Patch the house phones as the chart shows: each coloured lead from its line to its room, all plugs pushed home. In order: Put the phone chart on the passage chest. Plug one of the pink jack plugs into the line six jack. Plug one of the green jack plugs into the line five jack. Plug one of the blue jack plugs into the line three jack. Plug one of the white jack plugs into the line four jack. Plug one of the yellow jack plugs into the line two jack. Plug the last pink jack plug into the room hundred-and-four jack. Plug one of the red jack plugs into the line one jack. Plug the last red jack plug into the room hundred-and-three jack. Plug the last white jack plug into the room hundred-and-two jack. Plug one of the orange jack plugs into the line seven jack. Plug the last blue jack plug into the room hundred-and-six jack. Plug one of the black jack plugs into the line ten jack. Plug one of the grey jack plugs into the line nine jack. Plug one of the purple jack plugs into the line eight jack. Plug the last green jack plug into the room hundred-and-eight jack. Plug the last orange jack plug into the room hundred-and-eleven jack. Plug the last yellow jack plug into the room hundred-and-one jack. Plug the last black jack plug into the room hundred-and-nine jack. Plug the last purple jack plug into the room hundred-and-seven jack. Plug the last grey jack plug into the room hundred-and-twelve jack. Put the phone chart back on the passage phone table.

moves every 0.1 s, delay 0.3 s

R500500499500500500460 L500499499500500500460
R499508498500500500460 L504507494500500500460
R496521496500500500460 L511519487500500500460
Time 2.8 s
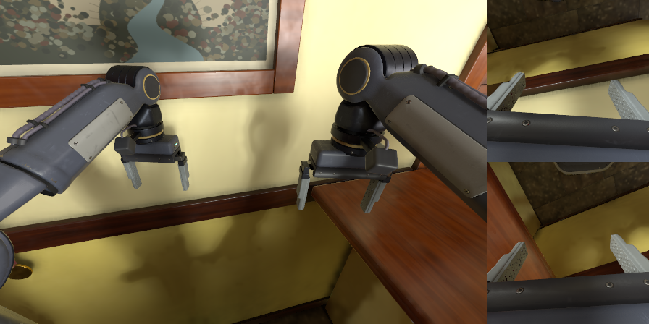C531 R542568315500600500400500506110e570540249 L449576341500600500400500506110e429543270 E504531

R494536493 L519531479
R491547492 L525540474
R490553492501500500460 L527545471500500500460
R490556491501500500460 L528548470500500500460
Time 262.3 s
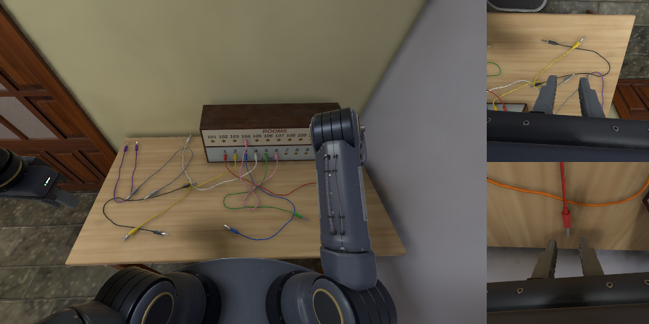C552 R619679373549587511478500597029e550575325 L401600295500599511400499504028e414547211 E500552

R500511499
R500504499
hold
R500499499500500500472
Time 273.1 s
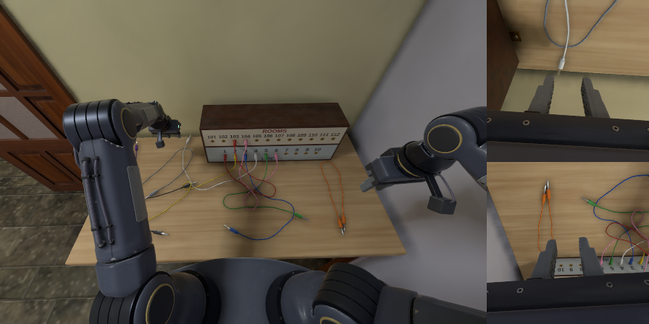C552 R582606308498599517400500490029e602552224 L421658408500589545400500500035e434562315 E500552

R515492486 L502507516503500500500
R505496494
R500498498499500499500 L500499500
hold
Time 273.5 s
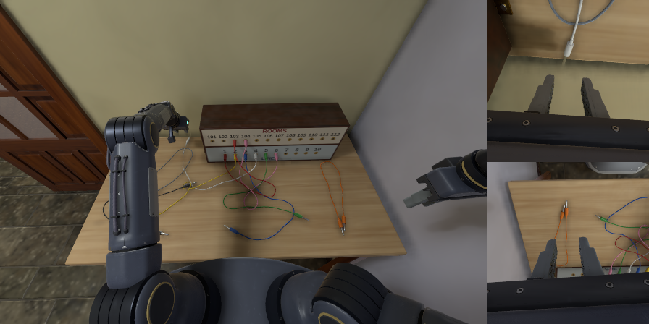C552 R597600295498599511401499490029e604561212 L424666424499587549400500499035e437580326 E500552

hold
hold
hold
R498499499
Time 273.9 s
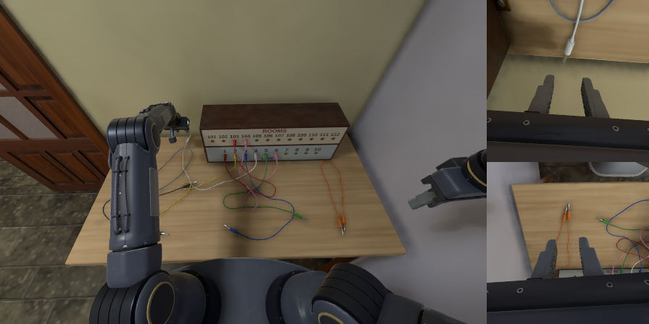C552 R597600295499599510401500490029e604560213 L424666425499587550400500499035e437580326 E500552

hold
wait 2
L499510504500504500493
L500522509500508500500
R499500499 L500534512500511500500
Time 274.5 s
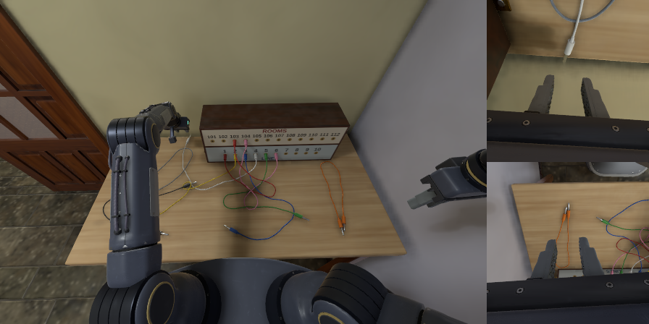C552 R597600295499599510401500490029e604560213 L424666425499586550400500499035e437580326 E500552

L500537513500512499500
L500535509500510499500
L500528505501506500500
L500523502
